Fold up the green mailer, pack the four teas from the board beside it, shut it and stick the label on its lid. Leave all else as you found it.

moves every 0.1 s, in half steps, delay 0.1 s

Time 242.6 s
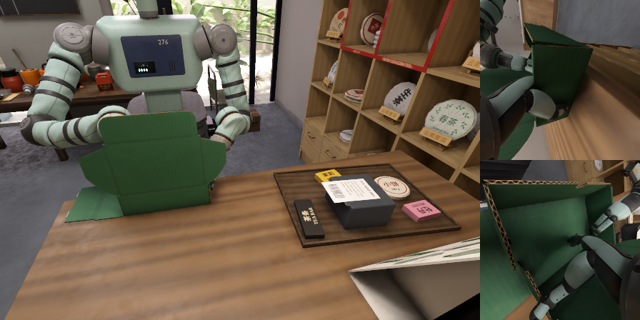C532 R435608377479585452585540535080t515468588i517610590m504611590e358575409 L478611390520579441596497528005t513463602i517447603m504444602e501600485

L495508496t500501500i499499500m500499500
L498506495t500500499i500498500m500498500
Rt502505504 L500502496496502500500t500500499i500497500m500496500
Ri510503498 L500488500507502505500t500502499i500494500m500494500
Rt501505504 L499474506520500509500t500517501i500487502m500488502
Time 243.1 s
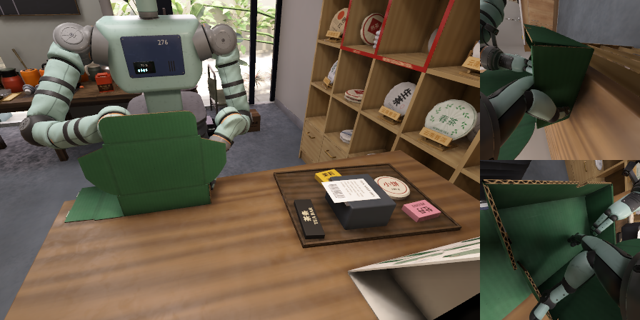C532 R434609377479585452585541534080t515468588i518611588m504611590e358575409 L477610390519579441596497527013t513469603i516445603m504441602e501600485

L500464509526498509500t500527500i501481502m500483502
L501462507528498510500t500530500i501478502m500480502
Ri510503499 L501464507530500511500t500524500i501481501m500480501
Ri510502499 L500466509532500512500t500518500i501480497m500480498
Ri510502499 L501464507532498512500t500516497i501481493m500481494
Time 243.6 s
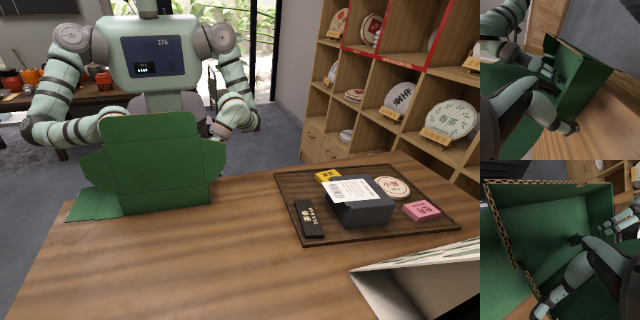C532 R434609377479585452585540534080t515468588i518611589m504611590e358575409 L476601393511593464596499527071t513501604i517418606m504416605e508595475

L506464507530498511500t500517494i500482490m500482490
Rt500505504i510502499 L526464511523494512500t500516491i500479486m500485489e538472482
L546462516516488514500t497516489i500485489m500487491e540478502
L555462520515486515500t498513489i500488490m500492494e547476512
L557464519514486517500t498508493i501492492e548474515
